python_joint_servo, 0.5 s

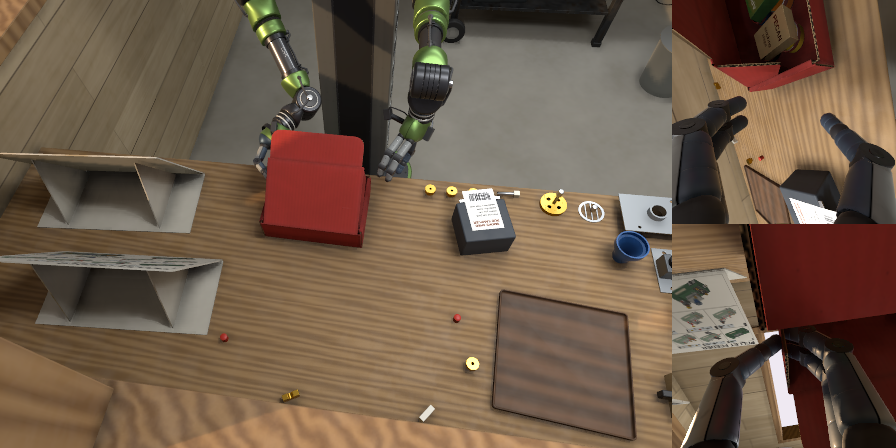R joints -39 -13 74 -95 -71 27, 490 -110 113, 98 15 -9, -15 99 2, 0, tips 0 -9 144, 12 5 145, -12 5 145. L joints 3 -15 113 4 -99 -29, 446 184 139, 58 -33 -75, -69 29 -66, 82, tips 0 50 146, 12 -49 147, -12 -48 147. Torso joints 828. Base. Camera 1139 217 1057, -49 -13 -86, -19 98 -4
right.servo_j([-0.687, -0.230, 1.290, -1.665, -1.236, 0.465])
right.gripper.move(0.000)
right.move_thumb(0.000, -0.009, 0.144)
right.move_index(0.012, 0.005, 0.145)
right.move_middle(-0.012, 0.005, 0.145)
left.servo_j([0.058, -0.255, 1.979, 0.066, -1.727, -0.501])
left.gripper.move(0.082)
left.move_thumb(0.000, 0.050, 0.146)
left.move_index(0.012, -0.049, 0.147)
left.move_middle(-0.012, -0.048, 0.147)
torso.move(0.828)
base.move(0.000, 0.000, 0.000)

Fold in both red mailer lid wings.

right.servo_j([-0.685, -0.227, 1.287, -1.660, -1.233, 0.457])
right.move_thumb(0.000, 0.008, 0.136)
right.move_index(0.012, -0.016, 0.132)
right.move_middle(-0.012, -0.009, 0.138)
left.servo_j([0.207, -0.154, 1.782, 0.489, -1.731, -0.718])
left.move_thumb(0.000, 0.051, 0.146)
left.move_index(0.012, -0.048, 0.147)
left.move_middle(-0.012, -0.049, 0.147)
